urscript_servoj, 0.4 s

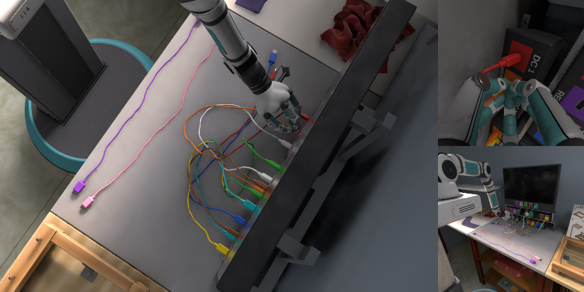R joints -21 84 77 42 -40 21, 753 151 49, 81 -15 -56, 34 -66 67, 4, tips 0 -17 145, 3 -5 142, 6 5 144, -5 3 144, -16 0 145. Torso joints 875. Base. Camera 748 -245 1274, -11 19 -98, 85 53 1
servoj([-0.3658, 1.4630, 1.3482, 0.7267, -0.7066, 0.3662])
rq_move(248)
set_thumb([0.000, -0.017, 0.145])
set_index([0.003, -0.005, 0.142])
set_middle([0.006, 0.005, 0.144])
set_ring([-0.005, 0.003, 0.144])
set_little([-0.016, 0.000, 0.145])
set_torso([0.875])
set_base([0.000, 0.000, 0.0000])

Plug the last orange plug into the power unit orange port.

servoj([-0.3645, 1.4699, 1.3335, 0.7290, -0.7054, 0.3622])
rq_move(243)
set_thumb([0.000, 0.001, 0.134])
set_index([-0.015, 0.005, 0.127])
set_middle([-0.009, -0.013, 0.126])
set_ring([0.011, -0.015, 0.125])
set_little([0.010, 0.002, 0.128])
